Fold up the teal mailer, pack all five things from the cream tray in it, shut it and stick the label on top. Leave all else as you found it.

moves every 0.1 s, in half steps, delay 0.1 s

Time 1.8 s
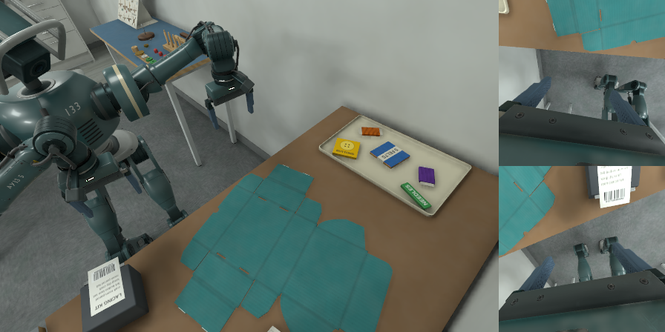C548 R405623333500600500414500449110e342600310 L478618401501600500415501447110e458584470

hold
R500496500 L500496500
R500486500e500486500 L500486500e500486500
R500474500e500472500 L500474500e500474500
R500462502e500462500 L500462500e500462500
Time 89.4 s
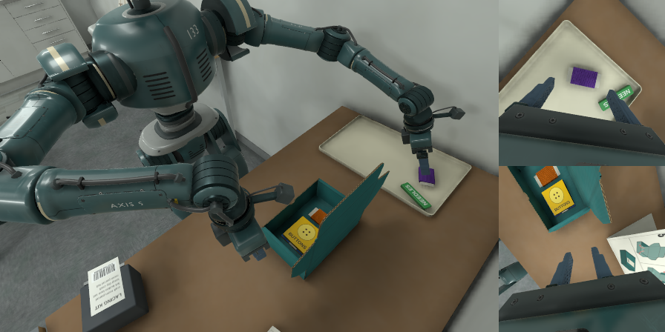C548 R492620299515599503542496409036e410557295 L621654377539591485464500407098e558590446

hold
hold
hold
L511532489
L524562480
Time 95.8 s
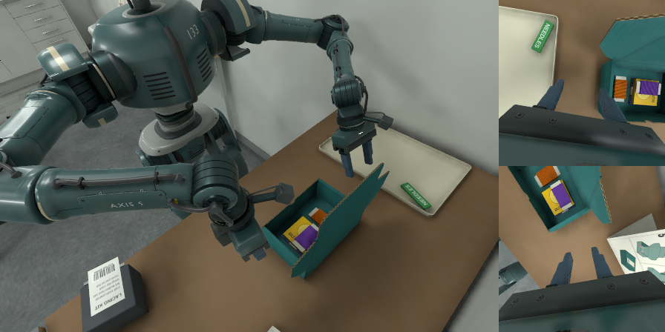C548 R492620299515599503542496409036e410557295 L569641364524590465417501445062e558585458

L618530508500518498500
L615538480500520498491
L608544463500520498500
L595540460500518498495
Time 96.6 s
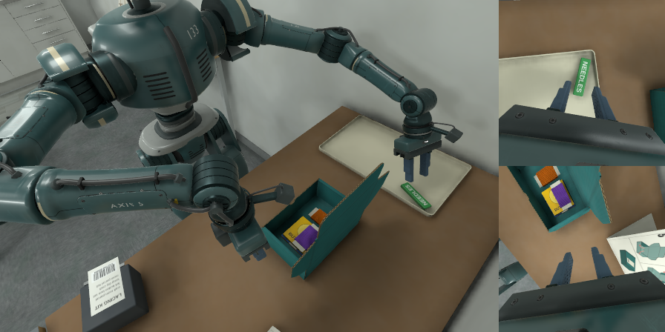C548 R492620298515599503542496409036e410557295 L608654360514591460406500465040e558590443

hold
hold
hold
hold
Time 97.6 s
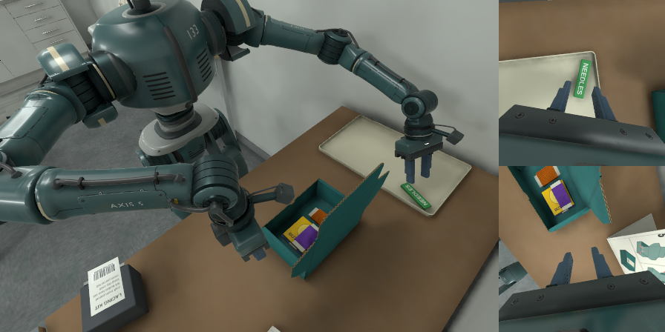C548 R492620299515599503542496409036e410557295 L608654360515591461406500465040e557591442

L499540486
L500550480500502500500
L504546480
L506538485
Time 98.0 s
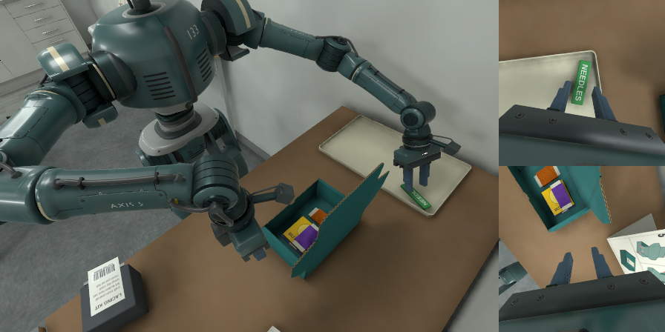C548 R492620299515599503542496409036e410557295 L608663356514591460406500467040e555595435

L505528488
L503514494
hold
L502500500500500498500
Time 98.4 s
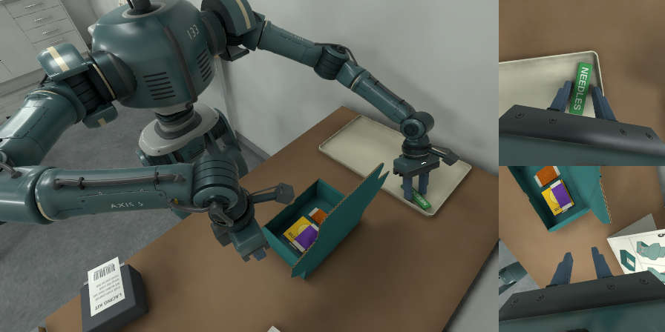C548 R492620299515599503542496409036e410557295 L609667355514591460406500467040e554597431

L500500500500500498472
L500500500500500500500
hold
hold
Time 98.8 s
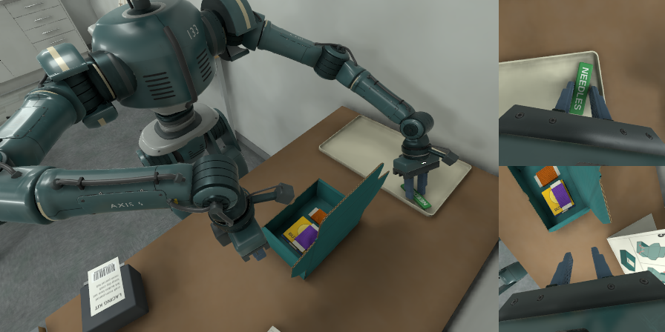C548 R492620299515599503542496409036e410557295 L609667355514591460406501467026e554597432

hold
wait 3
L495470506e512478523
L488438515
L469418529500496502500
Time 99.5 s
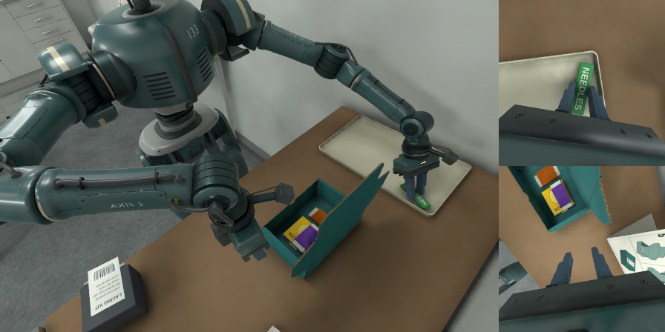C548 R492620298515599503542496409036e410557295 L609665355515591460406501467025e555595433

L445416540500490502500
L421432548500484502500
L400450552500480502500
L385464540500480502500
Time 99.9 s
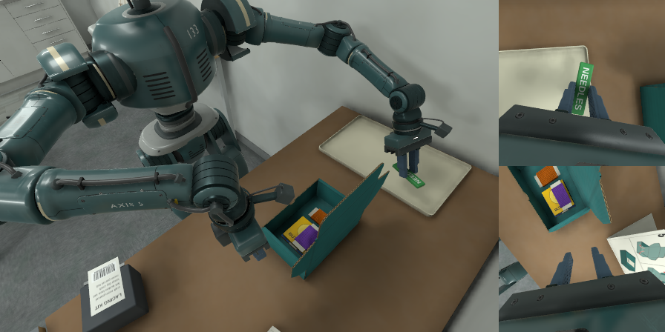C548 R492620299515599503542496409036e410557295 L599648363518590461408501460025e558587452

L379470519502480502500
L381480481502480502500
L391492448500482502500e507514449
L400500423500486502500
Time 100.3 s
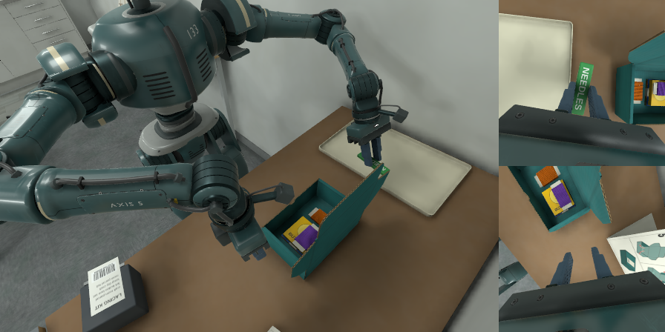C548 R492620299515599503542496409036e410557295 L574642367524590465416501446025e557584461

L409504410500488502500
L411506406500490500500
L415508409500490500500
L428530422500492500500e476528401
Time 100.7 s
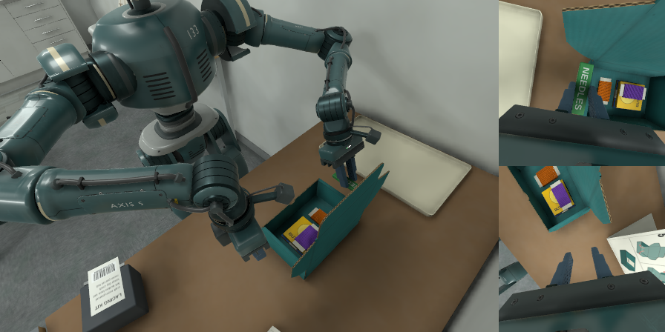C548 R492620299515599503542496409036e410557295 L554642349527590467422501438025e557591441

L444556440500494500500
L469580467
L489592489
L500580502
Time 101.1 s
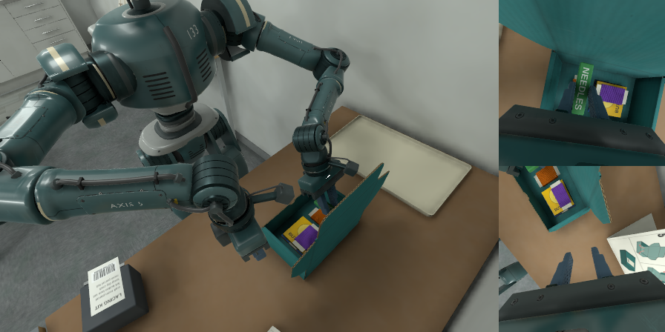C548 R492620298515599503542496409036e410557295 L542653336529590468425501434025e552598424

L500556504
L500528502
hold
L502504500
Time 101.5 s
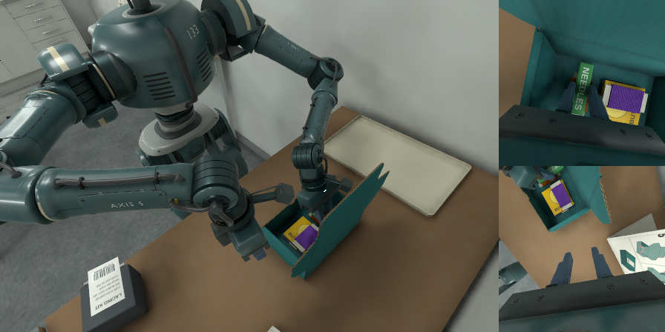C548 R492620299515599503542496409036e410557295 L542665336529590468425501434025e549604424

hold
L502504500500500500515
L502504500500500500508
hold
hold
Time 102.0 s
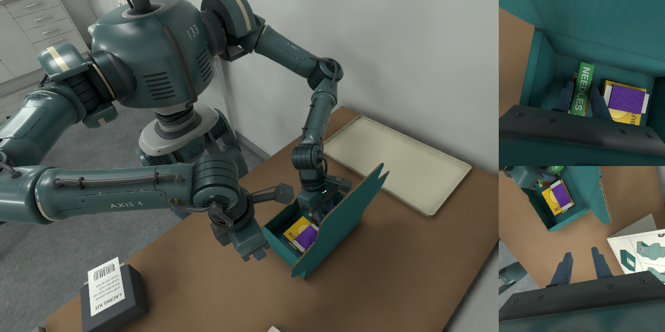C548 R492620299515599503542496409036e410557295 L542666336529590468425501434035e549604424

L500494500
L500468500e510480499
L500434500
L504402504502506500500
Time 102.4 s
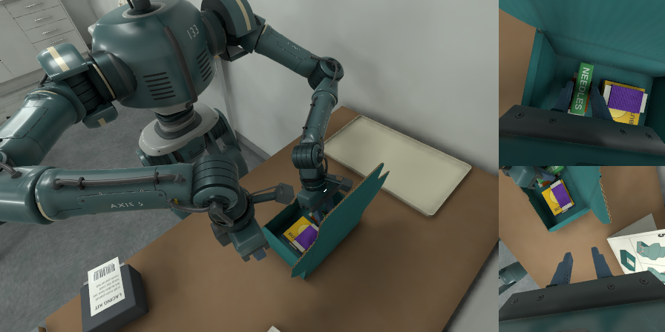C548 R492620299515599503542496409036e410557295 L542663336529590468424501434033e550602424

L505384509506514501500
L516394520510530501500
L525414531514548501505
R508498499498498500500 L530432537518558504500
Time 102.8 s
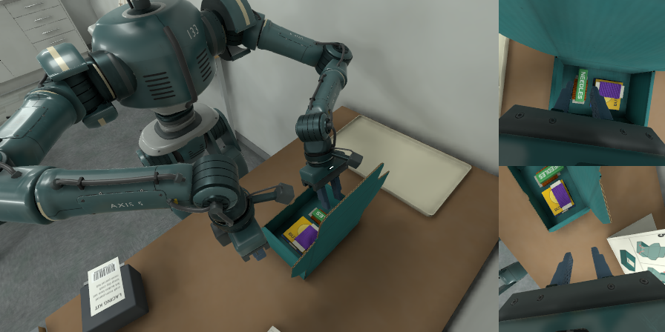C548 R492620298515599503542496409036e410557295 L543641338525591468418503444033e555592427

R515496496498494500500 L530442539520562504509
R521494492500490500500 L530446539518560502500
R527492491500488500500 L530446539518560502500e511458525
R533490489498486500500 L534448536518562502500e508460515
